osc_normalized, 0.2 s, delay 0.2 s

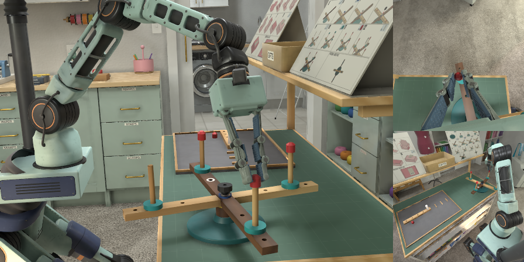R 500 -491 927, 11 -45 -88, -97 -23 0, 20. Base. Camera 336 -1324 1204, 7 97 -22, 100 -8 -4

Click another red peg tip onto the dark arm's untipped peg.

[-0.004, -0.004, -0.039, 0.000, 0.000, 0.000, 0.88, 0.000, 0.000, 0.000]
